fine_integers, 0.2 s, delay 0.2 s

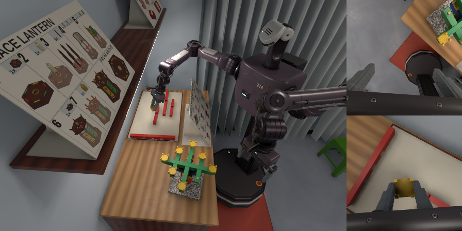R 546 -417 965, 42 0 -91, 0 -100 0, 34. L 457 307 1180, 0 1 -100, 0 -100 -1, 110. Base. Camera 880 493 1806, -34 -64 -69, -87 49 -3
54642,-41683,96467,30637,23,6777,3356,45744,30662,117978,-31350,-25,-47,11000,0,0,0

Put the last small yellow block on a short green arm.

55199,-38228,96348,30722,477,6772,2385,45740,30640,117985,-31359,-25,-70,11000,-7,10,1
